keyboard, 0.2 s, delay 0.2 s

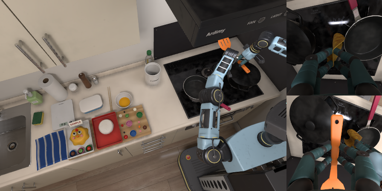R 581 912 685, -9 99 13, -83 0 -56, 15, tips 19 -13 130, 19 18 131, -19 15 131, -19 -14 131. L 477 1003 658, 10 99 9, -98 12 -18, 0, tips 19 4 132, 19 -9 133, -19 -8 132, -19 6 131. Base. Camera 2061, -5 89 45, 100 5 0

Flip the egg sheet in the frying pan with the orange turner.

R> x14
